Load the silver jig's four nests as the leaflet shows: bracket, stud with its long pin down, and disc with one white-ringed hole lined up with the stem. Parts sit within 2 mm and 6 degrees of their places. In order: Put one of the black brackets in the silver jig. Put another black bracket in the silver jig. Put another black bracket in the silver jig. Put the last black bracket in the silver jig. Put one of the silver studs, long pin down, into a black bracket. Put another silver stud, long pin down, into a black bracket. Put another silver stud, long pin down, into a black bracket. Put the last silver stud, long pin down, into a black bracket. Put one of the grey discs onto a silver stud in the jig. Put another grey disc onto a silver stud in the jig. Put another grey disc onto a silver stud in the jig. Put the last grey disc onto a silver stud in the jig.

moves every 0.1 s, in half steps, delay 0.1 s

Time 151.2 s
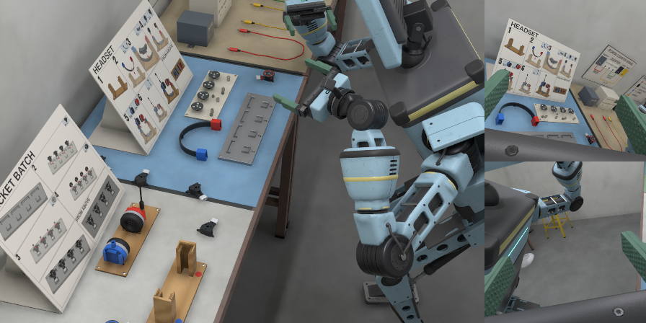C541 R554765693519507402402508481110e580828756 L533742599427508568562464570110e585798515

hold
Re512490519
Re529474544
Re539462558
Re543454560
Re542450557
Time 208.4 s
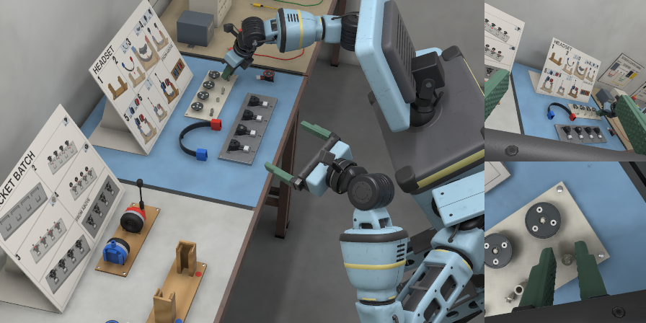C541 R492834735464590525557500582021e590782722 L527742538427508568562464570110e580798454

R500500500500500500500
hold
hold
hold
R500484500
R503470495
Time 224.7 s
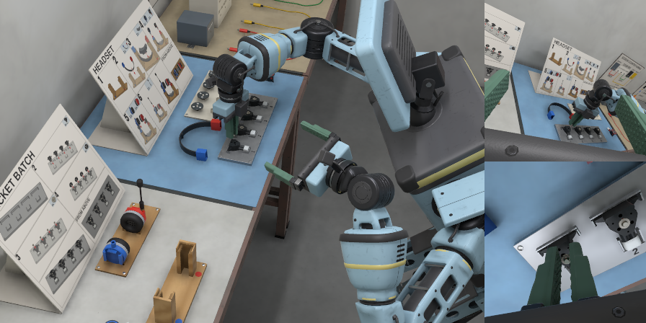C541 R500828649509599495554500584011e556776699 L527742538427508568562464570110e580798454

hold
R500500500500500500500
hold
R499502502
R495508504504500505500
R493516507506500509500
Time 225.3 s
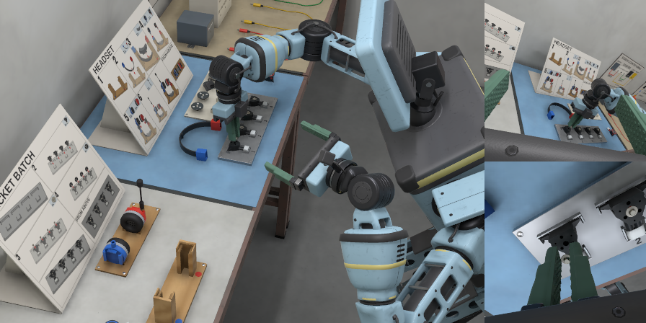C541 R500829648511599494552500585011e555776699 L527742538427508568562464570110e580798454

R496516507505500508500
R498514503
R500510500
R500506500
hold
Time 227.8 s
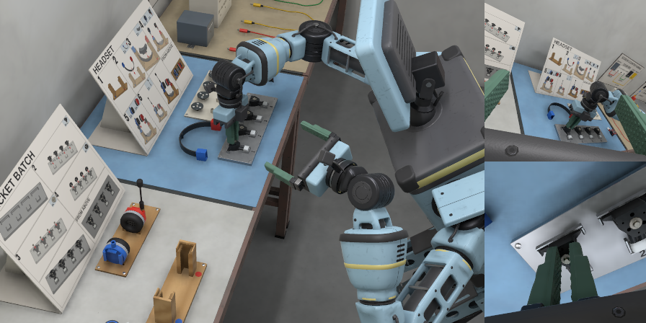C541 R500832649507600496552500585011e556777700 L527742538427508568562464570110e580798454

R500504500
hold
R500504500
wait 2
R500502500
R500498500
hold
R497500501
R499502502
R500504500
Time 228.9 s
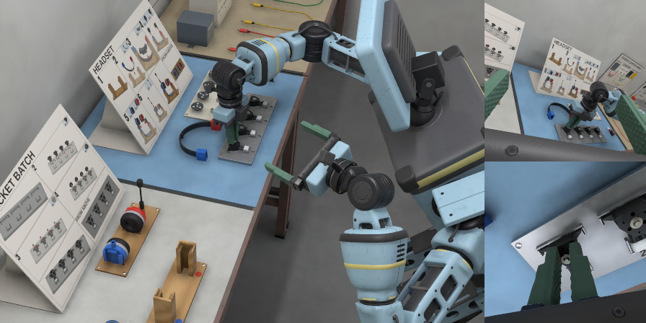C541 R500832649508600496552500585011e556777700 L527742538427508568562464570110e580798454

hold
R500502500
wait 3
R500500500500502500510
R500500500500502500507
hold
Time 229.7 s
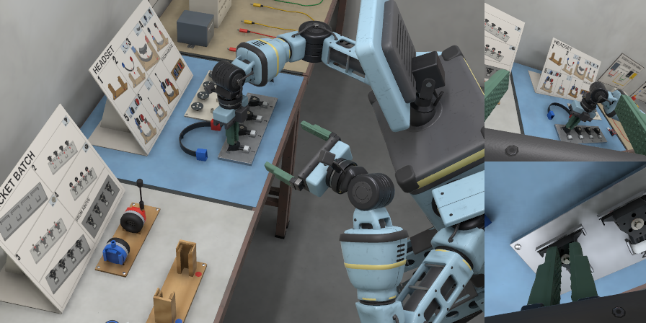C541 R500832649507600496553500585020e556778700 L527742538427508568562464570110e580798454

hold
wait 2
R500484500
R496470507501498503531
R479470534507494511500
R460480567512490519500e519484519
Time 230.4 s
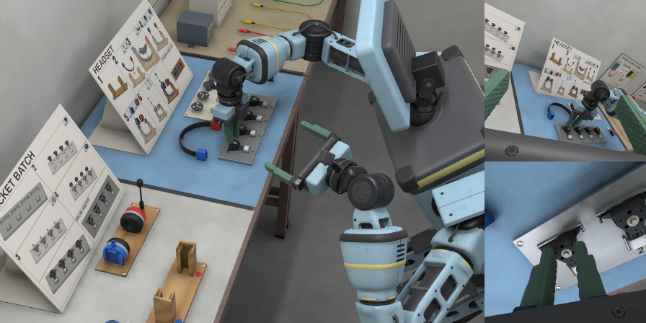C541 R498828652504600498551500586042e557776701 L527742538427507568562464570110e580798454

R448490590515486526500e525488525
R442500600516484531500e528494527
R437504604516484534500e531500529
R438502603516484534500e530508528
R442504596513486532500e532512527
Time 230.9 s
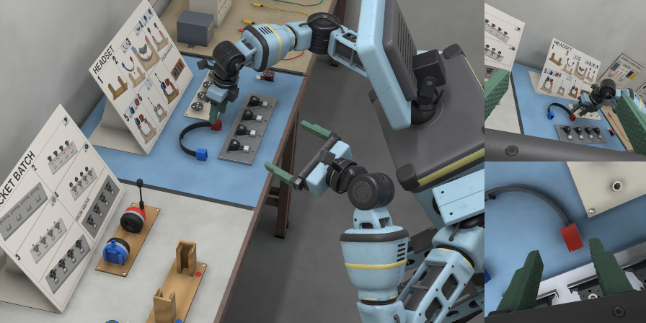C541 R482827678476597511539499592049e564775708 L527743538427508568562464570110e580798454

R446500589511486531500
R460500567508490524500
R475502541505494515500
R487500518
R496500507501500503500
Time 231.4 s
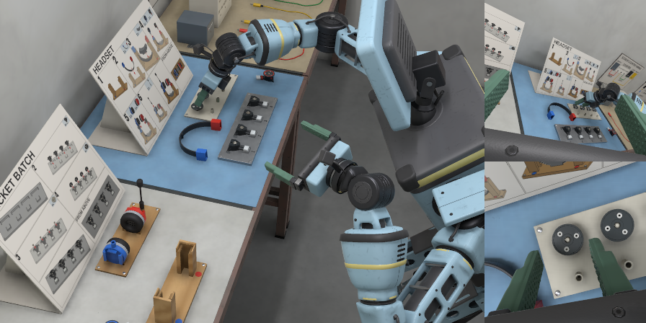C541 R473827693459590514531500595049e569777711 L527742538427508568562464570110e580798454

hold
hold
R494514499
R487528501
R486534503
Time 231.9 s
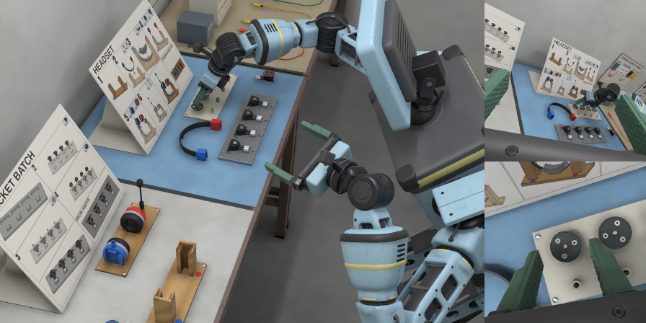C541 R472829694458590514531500595049e568778710 L527742538427508568562464570110e580798454

R488530504
R491522504
R494512501
hold
hold
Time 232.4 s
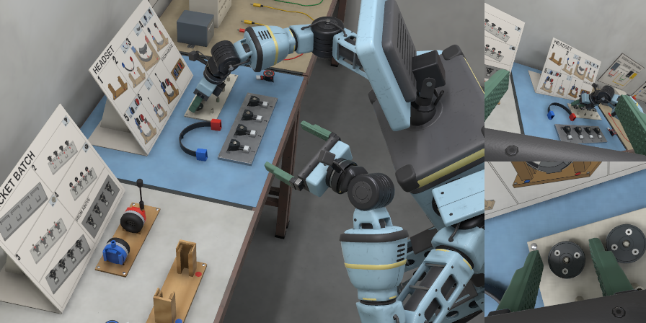C541 R469835694458590514531500595049e566780709 L527742538427508568562464570110e580798454

R500500500502500501460
R500500500502500501460
R500500500500500500460
R500500500500500500490
R500500500500500500490
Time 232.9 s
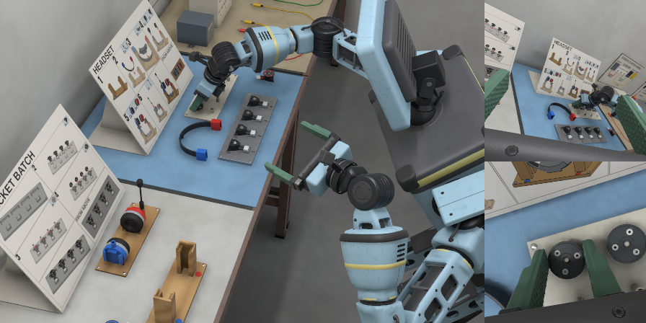C541 R469835694458590514531500595036e566780709 L527742538427508568562464570110e580798454

R500500500500500500490
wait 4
R500482500
R503466495500498500500
R520460472500492500500
R540464447500488500500
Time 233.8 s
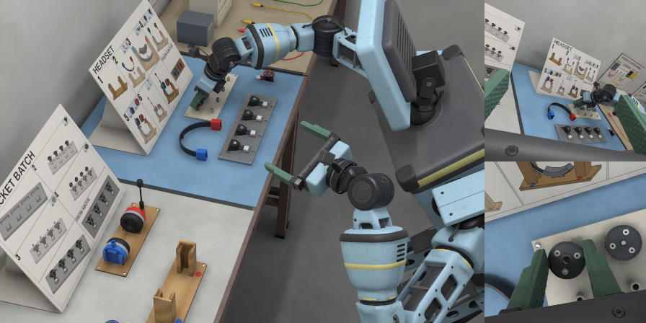C541 R471829692458590513529500596036e568778710 L527742538427508568562464570110e580798454

R555480431501484498500
R563494422501482498500e524492518
R566502417499480497500e523492517
R568504415498480499500
R566502417498480499500
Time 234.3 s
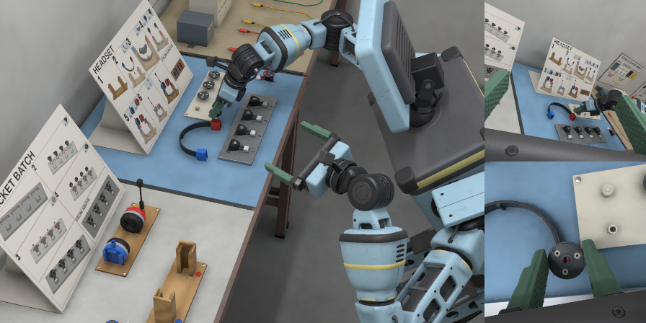C541 R489827669456589506511499599036e573776715 L527742538427508568562464570110e579798454

R566502417501480498500
R565504418501480498500
R562504421501480498500
R548504438498486499500
R531502458498490499500
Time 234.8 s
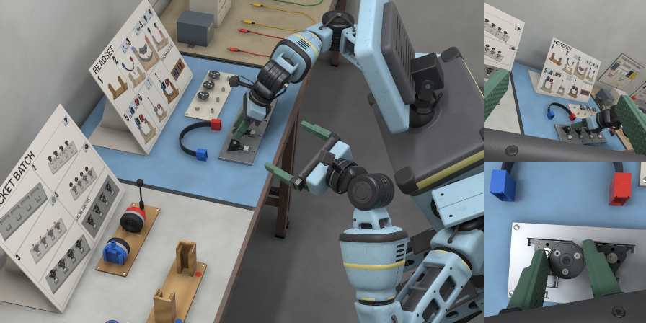C541 R504827651456590500496498600036e573777714 L527742538427508568562464570110e579798454

R514502481
hold
R500500500
R500500500
R498500499
R487504499
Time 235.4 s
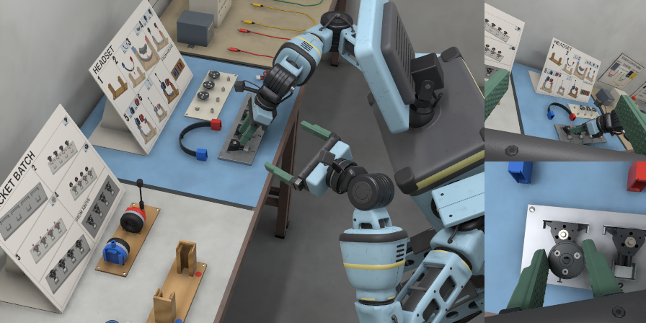C541 R506827648456590498493499600036e572777714 L527742538427508568562464570110e579798454

R474510500
R469514500
R471516498
R482512498
hold
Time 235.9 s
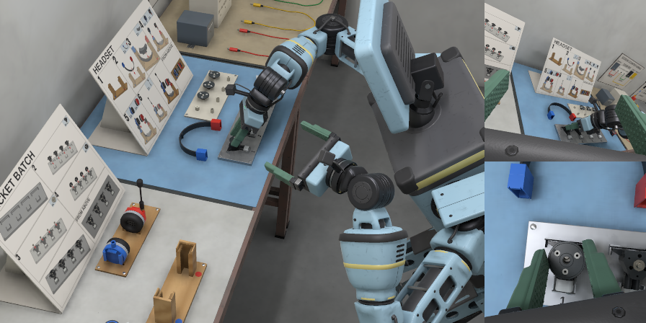C541 R499831648456590498493499600036e569779711 L527742538427508568562464570110e579798454

R499504502
R500504500
R500504500
R500504500
hold
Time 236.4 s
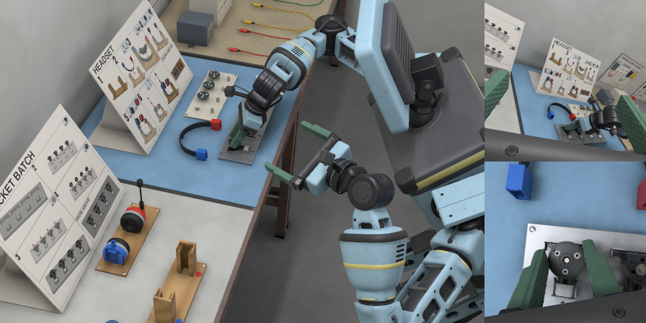C541 R499832648456590498493499600036e569779711 L527742538427508568562464570110e579798454

hold
hold
R500498500500500500510
R500498500500500500509
R500500500
hold
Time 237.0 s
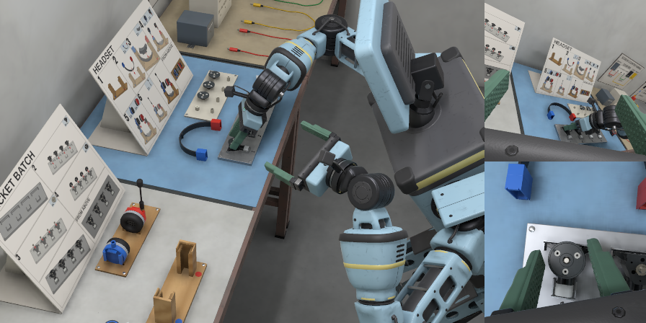C541 R499832648456590498493499600045e569779711 L527742538427508568562464570110e579798454

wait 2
R500484500
R499468506500500500504
R486468538500504500500
R472478575500508500500
R466490596500508500500e534494521
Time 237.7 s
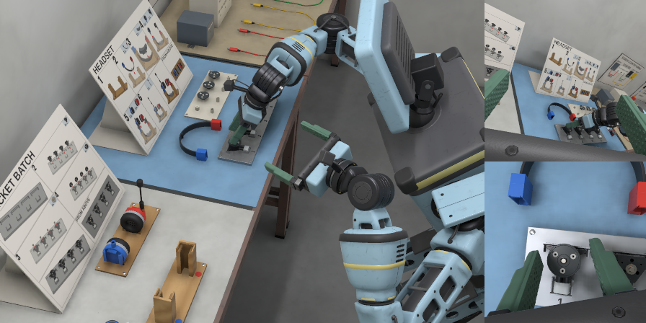C541 R497826654456590499496499600049e572778714 L527742538427507568562464570110e579798454

R462500606500508500500e536496522
R460504609499508502500e529500518
R460506609500510500500e523504512
R458500608500510500500
R460502609499510502500
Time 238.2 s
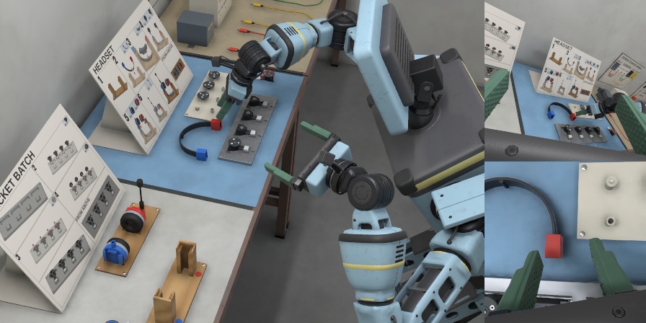C541 R485826685456590502505499600049e579777718 L527742538427507568562464570110e580798454

R463508604500508500500
R464504598500508500500
R473502573500506500500
R483500546501504503500
R492500521
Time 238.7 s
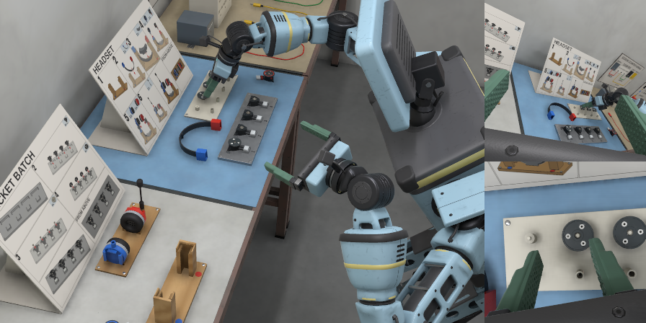C541 R477827706457590504510500599049e578779717 L527742538427508568562464570110e580798454

R497500508502502501500
hold
hold
R494514499
R487526499
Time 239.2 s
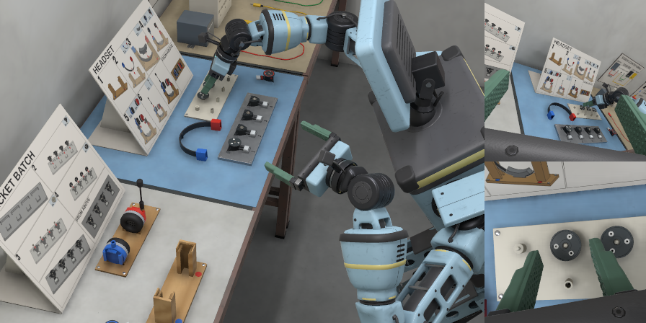C541 R477827708456590505511500599049e577779717 L527742538427508568562464570110e580798454

R484534499
R486532500
R490522501e487500494
R494512501
hold
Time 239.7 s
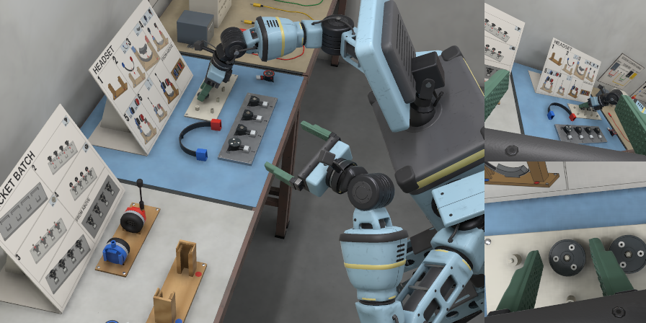C541 R473835708456590505511499599049e574780715 L527743538427508568562464570110e579798454

hold
R500500500500500500460
R500500500500500500460
R500500500500500500460
R500500500500500500490
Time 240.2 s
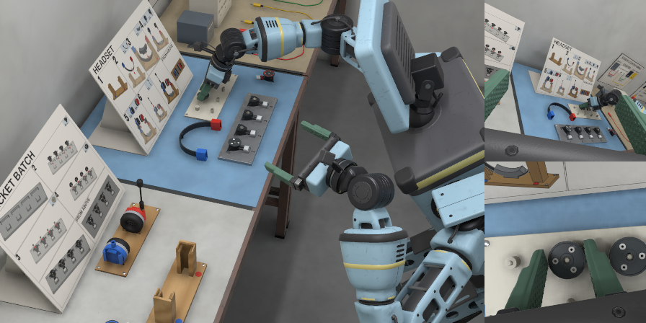C541 R473835708456590505511500599037e574780715 L527742538427508568562464570110e579798454

R500500500500500500490
R500500500500500500490
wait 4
R500482500
R503464495500502500500
R521458473500510500500
R540466447500518500500
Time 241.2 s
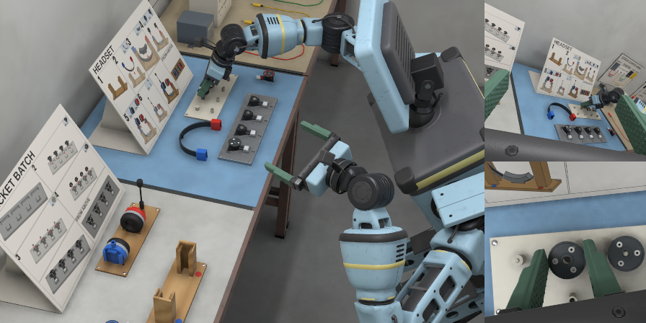C541 R476828704456590508516500599037e575779716 L527742538427508568562464570110e579798454

R556480429500524500500
R563496422501528498500
R565502418501528498500
R565502418501528498500
R566502417501530498500e489492495
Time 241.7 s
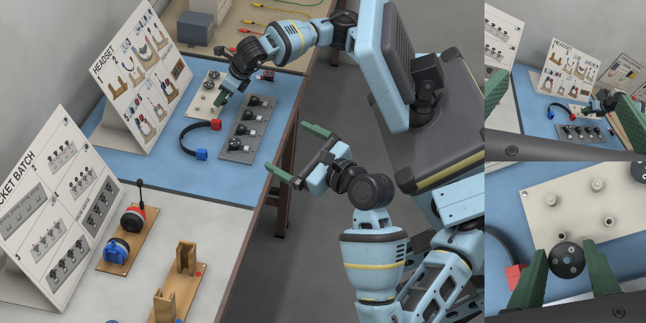C541 R493826684459589519541499591037e579778718 L527742538427508568562464570110e579798454

R566504417499530497500
R566504417501530498500
R562504421501528498500
R547502440501520498500
R532502461498514499500
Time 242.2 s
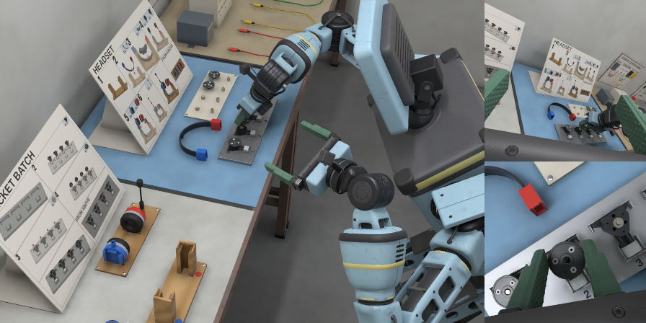C541 R508827665464589528560498580037e572777713 L527742538427508568562464570110e578798454

R517502480
hold
R498502499501500498500
hold
R500500500
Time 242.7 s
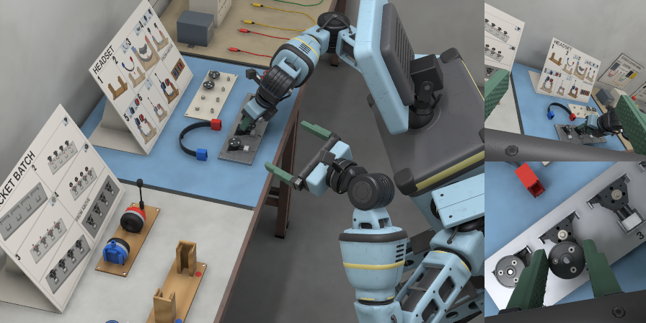C541 R510827663466589529562498578037e570777712 L527742538427508568562464570110e578798454

hold
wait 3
R500498500
hold
hold
hold
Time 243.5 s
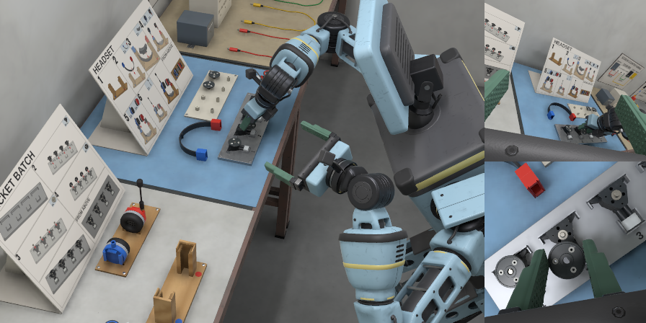C541 R510827663466589529562498578037e570777712 L527742538427508568562464570110e578798454

R490506508
R479512515
R474516519498500499500
R477518518
R485514512
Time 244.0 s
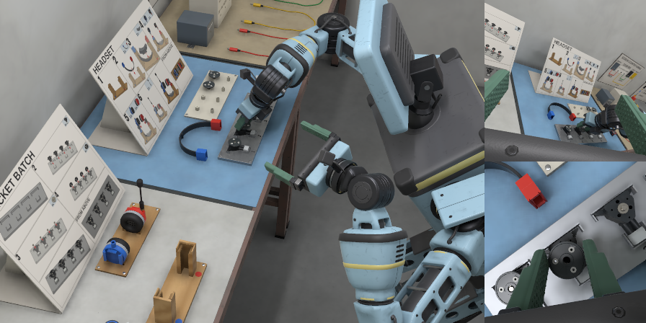C541 R505830667467590529562498578037e570778713 L527742538427508568562464570110e578798454

R495508504
R500504500
hold
R500502500
R500502500
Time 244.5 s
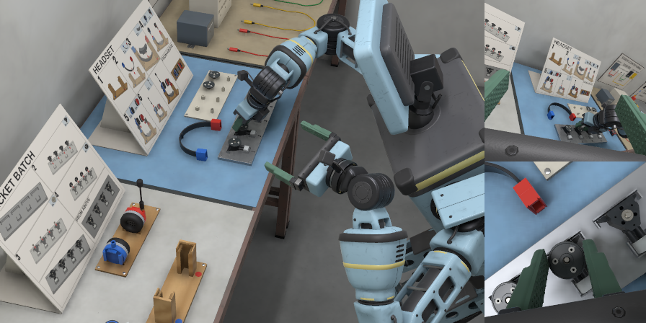C541 R504831667466590529562498578037e570779713 L527742538427508568562464570110e578798454

R500502500
hold
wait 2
R500500500500500500510
R499500502500500500508
hold
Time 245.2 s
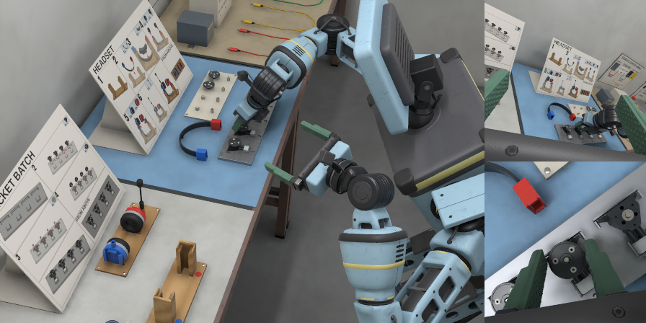C541 R504832667466590529562498578045e570779713 L527742538427508568562464570110e578798454

R500500500
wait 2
R500480500
R496462510500498500504e508482505
R479468548499496502500e525484516
R461486589499492502500e542494527
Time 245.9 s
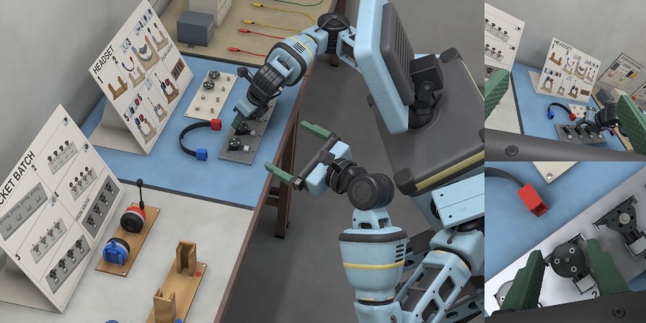C541 R503826669466590528561499579049e573776714 L527742538427507568562464570110e579798454

R452498614500488500500
R450502617500488500500
R450504617500488500500
R448504616499488502500
R448504616499488502500
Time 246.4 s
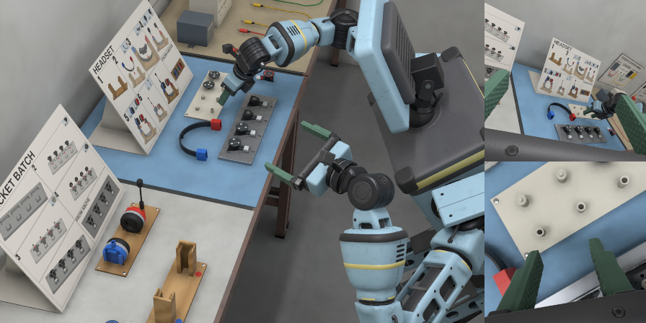C541 R489826702463590523552499585049e581778719 L527742538427508568562464570110e579798454

R453504610501490503500
R463502585501492503500e489496495
R477502556500494500500
R489500526
R496502507
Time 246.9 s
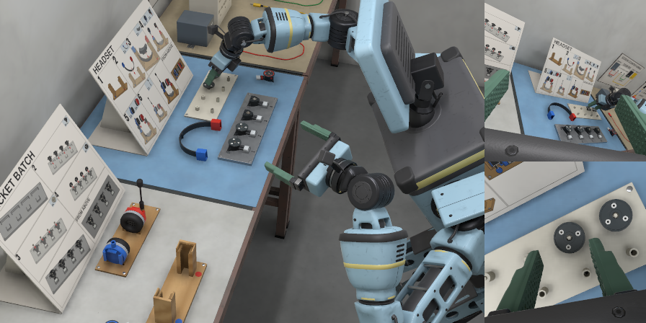C541 R481827722462590520546500589049e579778718 L527742538427508568562464570110e579798454

R498500499501500503500
hold
hold
hold
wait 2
R498502499
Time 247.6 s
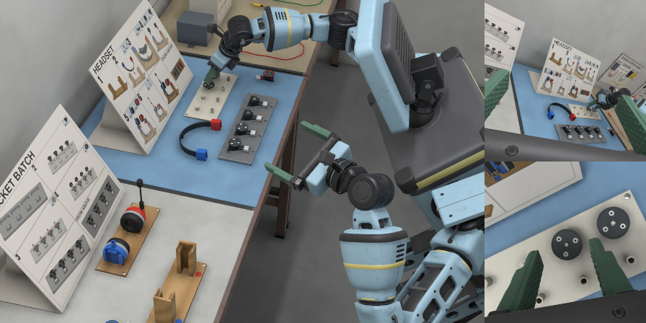C541 R480827722460590521546500589049e579778718 L527742538427508568562464570110e579798454

hold
hold
hold
R495512504
R489524507
R486532508
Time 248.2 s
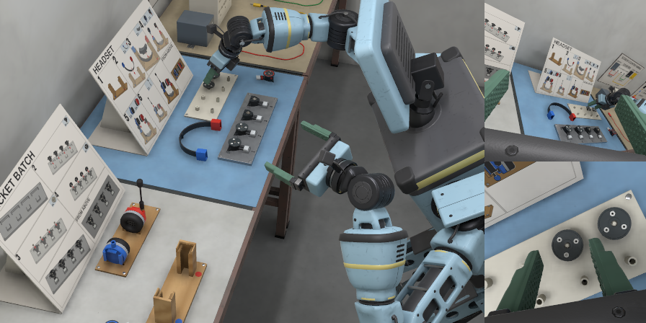C541 R480829722460590521546500589049e578778717 L527742538427508568562464570110e579798454

R489532507
R491522506
R495512504
hold
R500502500
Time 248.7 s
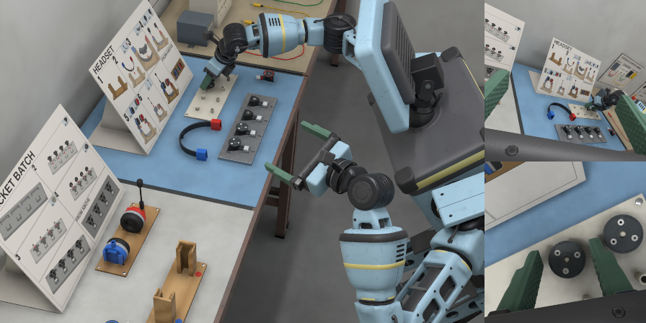C541 R477835724461590520546500589049e576780716 L527742538427508568562464570110e579798454

R500500500500500500460
R500500500501500498460
R500500500500500500461
R500500500500500500500
hold
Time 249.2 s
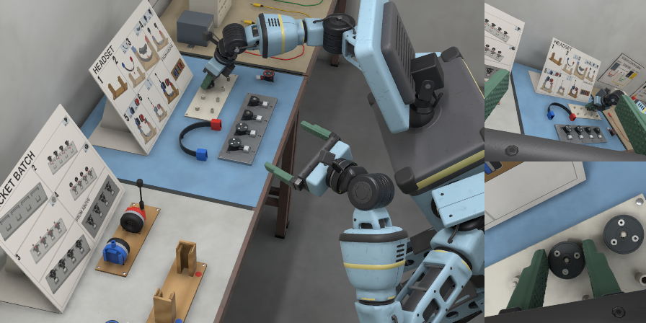C541 R477835724461590521546500589036e576780716 L527742538427508568562464570110e579798454

hold
hold
hold
R500484500
R503468495500498500500
R520460479500492500500
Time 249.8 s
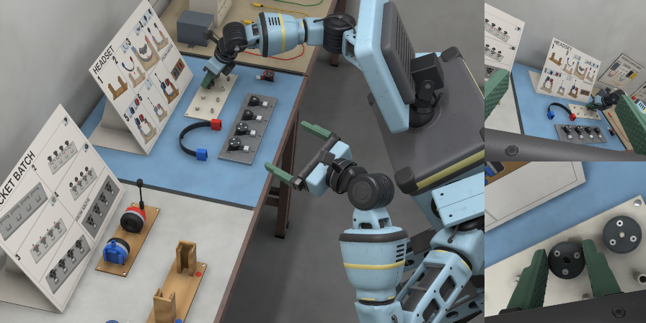C541 R477832723461590521546500589036e576779716 L527742538427508568562464570110e579798454

R540462459500484500500
R558474442500478500500
R567492431501474498500
R571502429499472497500
R572504427499472497500
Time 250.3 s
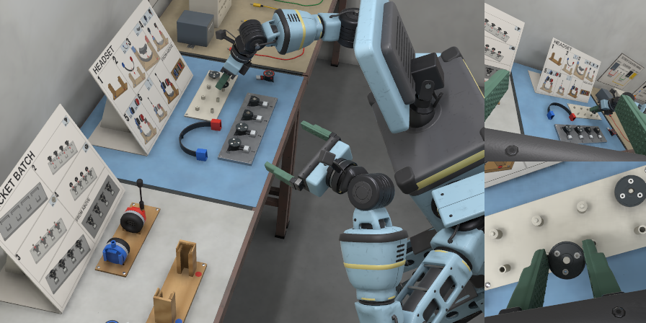C541 R494826706457590512524499597036e590778723 L527742538427508568562464570110e579798454

R572504427498472499500
R570504426500472500500
R569504428501472498500
R566504433501474498500
R551504449498480499500
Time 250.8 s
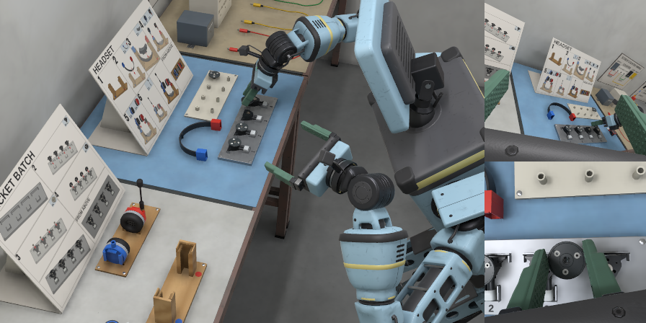C541 R512827687456590502500498600036e602778726 L527742538427508568562464570110e579798454

R533502466498486499500
R515502483
hold
hold
hold
R487504499
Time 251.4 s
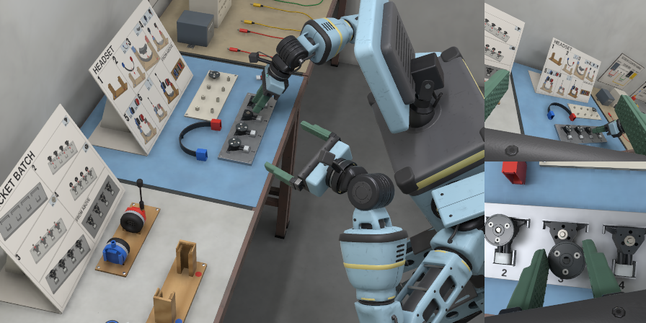C541 R515827684456590500496499600036e605778726 L527742538427508568562464570110e579798454

R473510497
R466516498
R469518500500498500500
R482514498
R496508500
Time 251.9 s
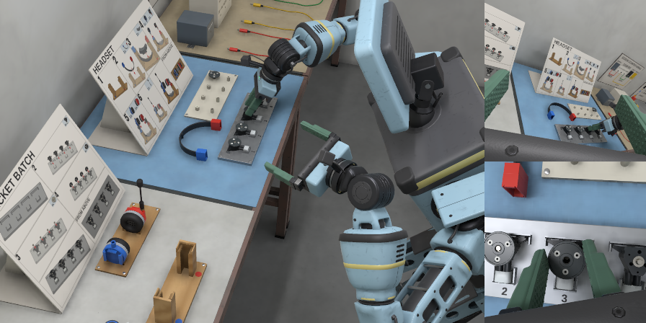C541 R509831684456590499495499600036e598779725 L527742538427508568562464570110e579798454

R500504500
R500504500
hold
R500502500
hold
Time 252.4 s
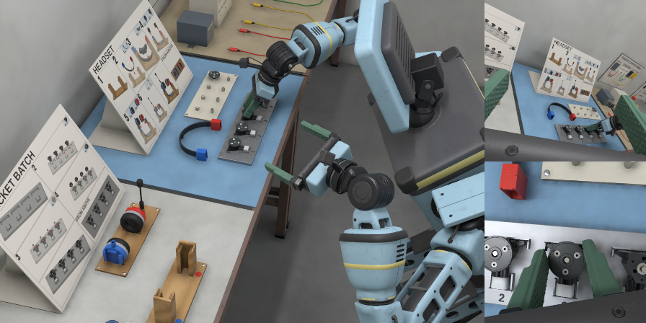C541 R508832684456590499495499600036e598779725 L527742538427508568562464570110e579798454

hold
R500500500500500500510
R500500500500500500509
hold
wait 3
R499480502
